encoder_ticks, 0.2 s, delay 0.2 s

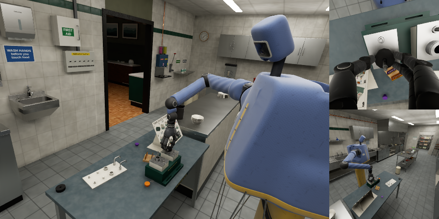R joints 89 60 -113 123 -70 -13 89, 562 -355 169, 0 0 -100, 47 88 0, 45, tips 0 -34 176, 15 33 178, -15 34 178. Torso joints 912. Base. Camera 250 842 921, 28 -90 -34, -94 -32 8
3060,2735,765,3448,1250,1898,3056,45,0,-34,176,15,33,178,-15,34,178,912,0,0,2048

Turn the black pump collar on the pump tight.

3044,2737,788,3449,1236,1895,3558,31,0,-17,171,15,20,175,-15,20,175,911,0,0,2048
